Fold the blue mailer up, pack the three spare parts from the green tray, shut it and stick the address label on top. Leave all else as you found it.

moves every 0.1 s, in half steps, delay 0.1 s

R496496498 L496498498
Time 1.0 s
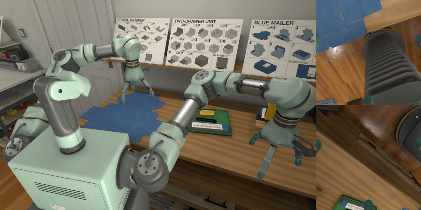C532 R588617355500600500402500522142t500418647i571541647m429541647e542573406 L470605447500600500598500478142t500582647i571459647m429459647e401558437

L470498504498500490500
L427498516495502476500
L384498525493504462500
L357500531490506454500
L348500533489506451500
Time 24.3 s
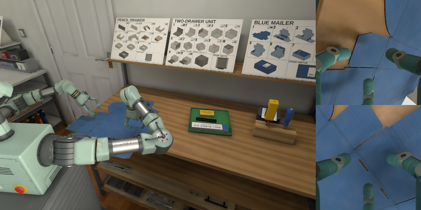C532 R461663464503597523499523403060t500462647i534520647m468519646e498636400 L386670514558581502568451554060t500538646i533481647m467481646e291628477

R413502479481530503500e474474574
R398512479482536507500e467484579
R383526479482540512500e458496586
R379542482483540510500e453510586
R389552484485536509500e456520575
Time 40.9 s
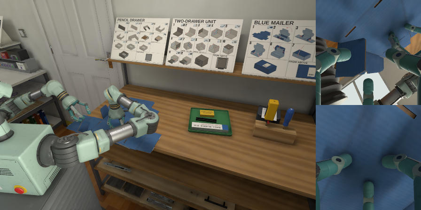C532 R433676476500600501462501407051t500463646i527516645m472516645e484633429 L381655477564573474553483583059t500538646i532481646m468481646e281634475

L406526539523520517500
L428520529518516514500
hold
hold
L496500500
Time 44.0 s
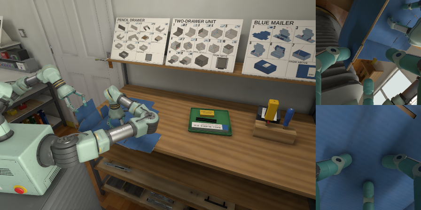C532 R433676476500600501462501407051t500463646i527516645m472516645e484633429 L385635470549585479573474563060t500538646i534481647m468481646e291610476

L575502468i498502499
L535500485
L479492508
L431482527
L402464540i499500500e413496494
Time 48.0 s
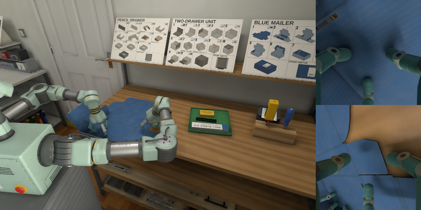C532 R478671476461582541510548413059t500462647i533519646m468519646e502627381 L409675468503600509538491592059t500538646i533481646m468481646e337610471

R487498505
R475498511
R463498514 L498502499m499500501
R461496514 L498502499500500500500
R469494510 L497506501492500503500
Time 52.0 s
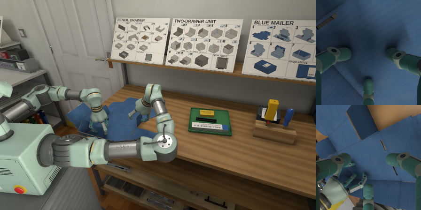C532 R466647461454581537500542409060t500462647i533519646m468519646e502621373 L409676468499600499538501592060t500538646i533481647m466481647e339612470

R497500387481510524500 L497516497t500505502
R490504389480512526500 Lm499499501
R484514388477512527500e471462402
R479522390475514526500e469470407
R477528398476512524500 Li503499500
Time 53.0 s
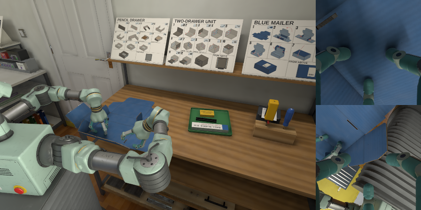C532 R459655423436572527477516404060t500462647i533519646m468519646e492607337 L409676468500600499538501593060t500538647i534481646m466481647e339612470

R435558504 Li501499501
R459534504
hold
Li501499501m501499501
hold
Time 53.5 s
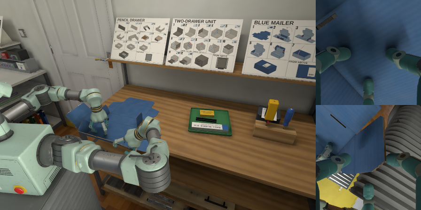C532 R449664423435571527476515404060t500462647i533519646m468519646e493608339 L409676468500600499538501592060t500538647i534481647m466481647e339612470

hold
hold
Lm501499500
R499500502 Lt500506502i500499501
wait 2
R499498502 Lm501499500
Lt500506501i500498500
hold
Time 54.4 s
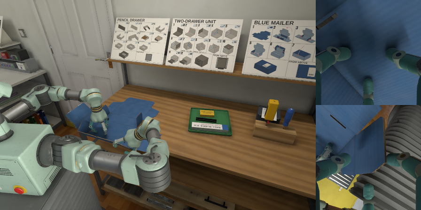C532 R449665423435571527476515404060t500462647i533519646m468519646e493608339 L409676468500600499538501592060t500538647i533481647m467481647e339612470

hold
R506488522
R513476545
R520462568
R520454579
R508452582 Li499498501
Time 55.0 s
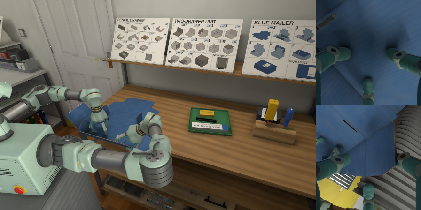C532 R451661430435571527477515404060t500462647i533520646m468519646e495610343 L409676468500600499538501592060t500538646i533481646m467481647e339612470

R490454581i500499500
R468458573
R449464565i498497500 Lm502500500
R433474553
R421484541 Lt500506502
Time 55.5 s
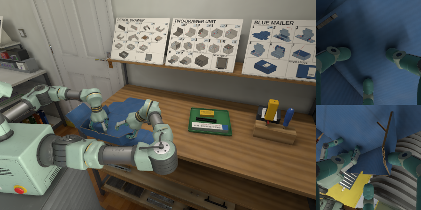C532 R448654444435571527477514404061t500462647i535520647m468519646e500615358 L409676468499600499538501592060t500538646i533481647m467481647e339612470

R414496526i496498499
R414504512
R418514497i495498499
R423520486 Li498498500m501500500
R435526478
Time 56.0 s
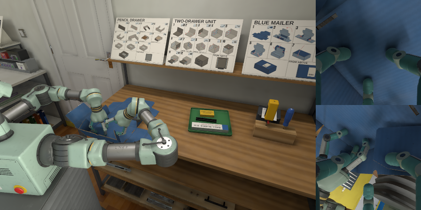C532 R433654448435571527477515404059t500462647i532518646m468519646e502620370 L409676468500600499538501592060t500538647i533481647m467481647e339612470

R448526475
R466522478i499501500
R480514485
Ri500502501
R500498500i501502501
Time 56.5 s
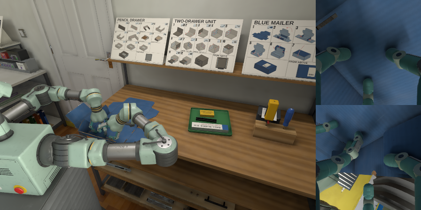C532 R425658445435571527476515404058t500462647i530517646m468519646e502621371 L409676468500600499538501592060t500538647i533481647m467481647e339612470

R532480516i502502501
R564462528i502502500
R585458525i502502500 Lt500505502
R588468508i502502500
R585480491i501500500
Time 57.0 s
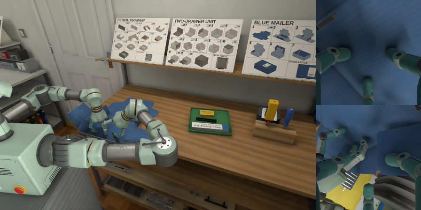C532 R434654448435571527476515404059t500462647i532519647m468519646e502620370 L409676468500600499538501592060t500538647i533481647m467481647e339612470

R582490482e495482452 Lm500501500
R586498479500498496500e494488458
R590504480501496492500
R594512480502492486500 Lt500505501
R598520480504488482500
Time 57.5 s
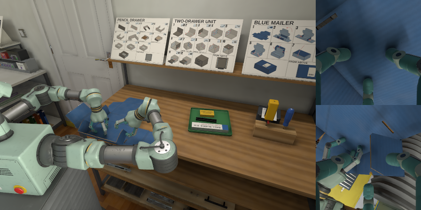C532 R450653445436572526478516404060t500462647i533519647m468519646e501617361 L409676468500600499538501592060t500538647i533481647m467481647e339612470

R603528480504484476500 Li499499500
R600532481506482472500 Lt500505501
R576526486504484476500
hold
Li499499501
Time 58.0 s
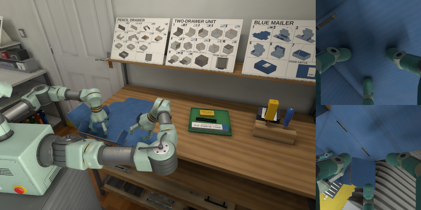C532 R469659441445580523490521403060t500462647i533519647m468519646e500614357 L409676468500600499538501592060t500538646i533481646m467481646e339612470

hold
hold
hold
R524508476500494489500 Lt500504502
R549518454501486478500 Lm499501501
R564530439501480472500
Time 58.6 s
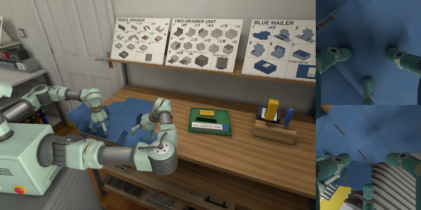C532 R470659440446582522492521403060t500462647i533519647m468519646e500614357 L409676468499600499538501592060t500538646i533481647m467481646e339612470

R562538440501480472500
R547546453502484477500 Lm499501500
R532552468501488483500
R514560482
R498564495 Lm499500500
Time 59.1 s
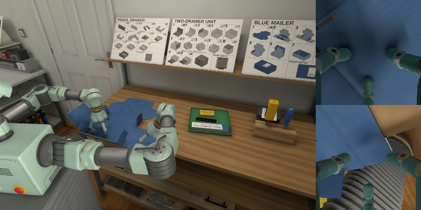C532 R481667430458589517507522403060t500462647i533519647m468519646e498610350 L409676468500600499538501592059t500538647i533481647m467482647e339612470

R478550506502498505500
R461524514505500513500
R460482515506500516500e503516503 Lt500504501
R468444512506500516500
R474408510 Li500500501
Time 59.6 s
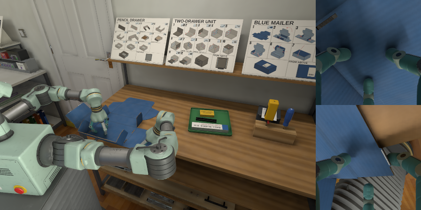C532 R478675431455588518508524403060t500462647i533519647m468519646e498611351 L409676468499600499538501592060t500538647i533481647m467481647e339612470

R471384511 Li500500501m499499500
R458372516 Li500500501
R442370522 Li500499500
R424378528 Li500499500
R410388535i498499500 Li501500500
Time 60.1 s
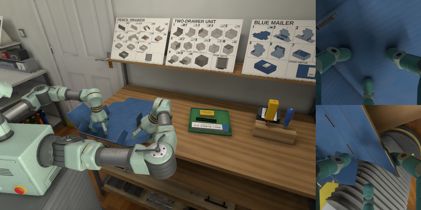C532 R471655434451585520507526404060t500462647i534520647m468519646e499612352 L409676468499600499538501592060t500538646i533481647m467481646e339612470

R395404539 Li501500500
R384418545 Li500500501
R373440549i497498499e507554647 Lt500503502i500500501m500500501
R368458551e500548659
R374478547i497498499e491534649
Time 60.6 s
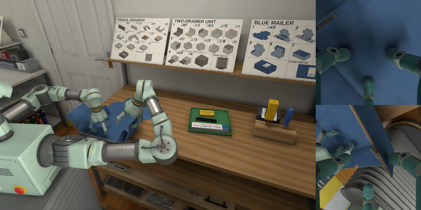C532 R452637442452585519507526404061t500462647i534520647m468519646e502619372 L409676468500600499538501592060t500538646i533481646m467481646e339612470

R389492543i497498499e483528628 Li500501500
R422500529 Lt500504501
R461498514
R517492490
R565482472
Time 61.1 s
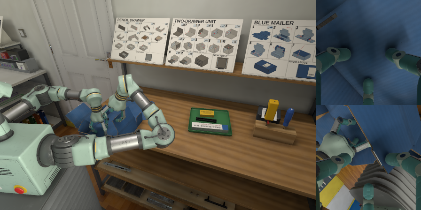C532 R433635449452585519507526404059t500462647i533519646m468519646e500624395 L409676468500600499538501592060t500538647i533481647m467481647e339612470

R596466461
R602452462502498501500i499500500 L497514497
R583458491511490500500 L497496497
R559474524519478502500 L502478496497502503500m500499500
R539492555525472502500i501500501 L517474497497514501500t500503501
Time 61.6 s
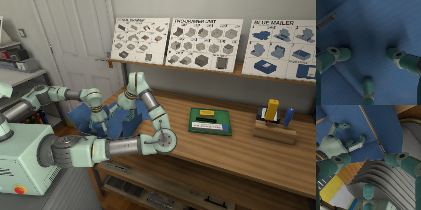C532 R448630444451585520507527404058t500462647i531518646m468519646e502621382 L409676468500600499538501592060t500538647i533481647m467481647e339612470

R530500570528470501500i502501501 L536476498500528500500t500501500
R526504575530476502500 L549484498503542497500t500498499
R525506577528480501500 L553492499505546498500
R525508581526488501500 L540500498505534498500m500501500
R524510585523492502500 L524508500t500499500
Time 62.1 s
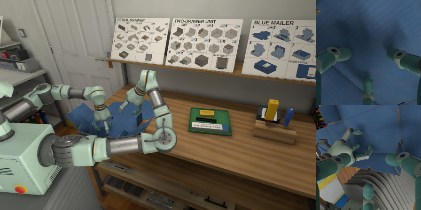C532 R455629456446580525523543413059t500462647i533519647m468519646e502622386 L415673468499600499553501585061t500539647i533481647m467480647e345609467

R522514588521498503500 L507508499501508498500
R519522591520504504500
R513532595520508504500
R508544600520514504500
R501554606520516504500
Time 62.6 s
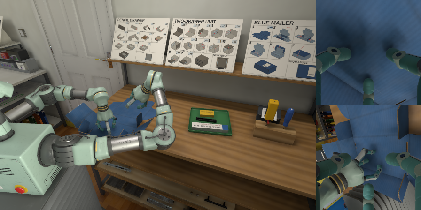C532 R460633474443575535524555420060t500462647i533519647m468519646e500626394 L418674468500600500561500579060t500538647i533481647m467481647e348610465

R498564608520520504500 L498498499
R494572613519524506500
R491574610516528507500
R492556582512522507500
R494532548
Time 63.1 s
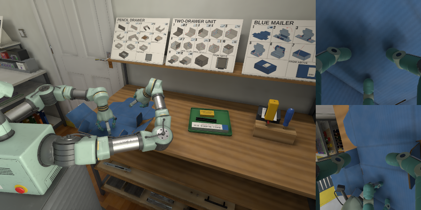C532 R461645495446568551512565425060t500462647i533519647m468519646e497635402 L418674468500600500561500579060t500538647i533481647m467481647e348610465

R496510518
R497500503503504499500
hold
hold
R498496499500500500500
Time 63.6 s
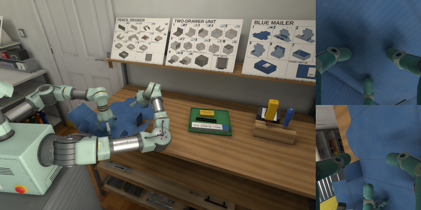C532 R460649502449565556506568427060t500462647i533519647m468519646e496638404 L418674468500600500561500579060t500538647i533481647m467481647e348610465

hold
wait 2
R497498497
hold
L497498497
L495496496
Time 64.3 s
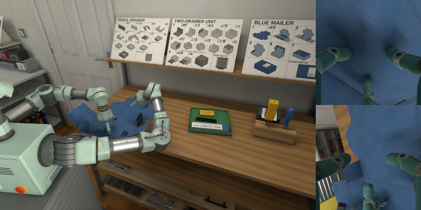C532 R460649502448565556506568427060t500462647i533519647m468519646e496638404 L418674468500600500561500579060t500538647i533481647m467481647e348610465

hold
hold
hold
hold
R496520494 L496506498t500505500i504497500m496497500
R494544489 L496514498
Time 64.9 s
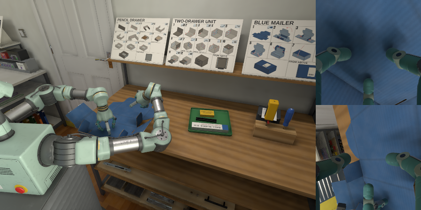C532 R460649502448565556506568427060t500462647i533519647m468519646e496638404 L418674468500600500561500579060t500538647i533481647m467481647e348610465

R492566483 L496522498
R491570481 L497524497i502499500
R487552470 L499518497
R482524457502498501500
R479486445507492503500 Li501499501m498499501
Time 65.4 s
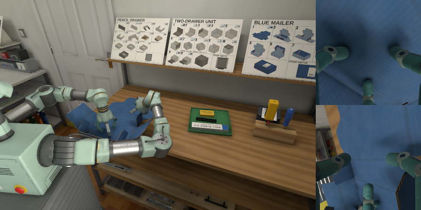C532 R459660498449565556506568427060t500462647i533519647m468519646e497642399 L418676468500600500561500580068t500543647i536479646m464479646e347611466

R479458434513484506500 Li502499501
R477448424518480508500
R474448416519476511500i497503499
R471458408519476511500i495503499 Lm497500501
R467468402519476511500 Lm496502501
